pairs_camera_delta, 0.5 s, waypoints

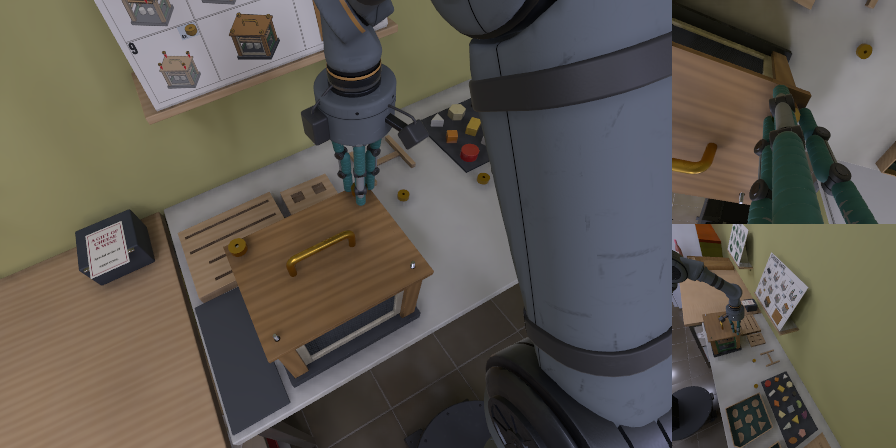R 39 -60 592, 9 56 82, -5 -82 57, 25. Base. Camera 670, -9 -56 -82

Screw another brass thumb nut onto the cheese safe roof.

position x=-1 y=+1 z=+0 rotation rx=+5.3 ry=+34.4 rz=+50.4 grip=-24 | base forward=+0 left=+0 turn_left=+0.0
